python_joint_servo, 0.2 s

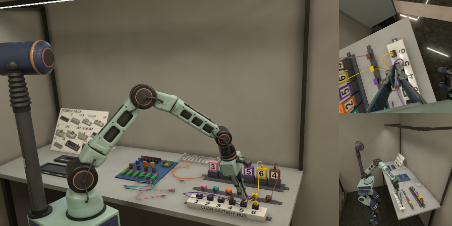R joints 28 39 -13 89 14 35 34, 535 -383 940, 24 -18 -95, -96 -17 -21, 6. Torso joints 360. Base. Camera -613 -987 1644, 74 63 -26, 64 -77 -6
arm.servo_j([0.495, 0.684, -0.222, 1.560, 0.247, 0.611, 0.591])
arm.gripper.move(0.006)
torso.move(0.360)
base.move(0.000, 0.000, 0.000)

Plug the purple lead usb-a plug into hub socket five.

arm.servo_j([0.498, 0.690, -0.221, 1.560, 0.248, 0.609, 0.589])
arm.gripper.move(0.000)
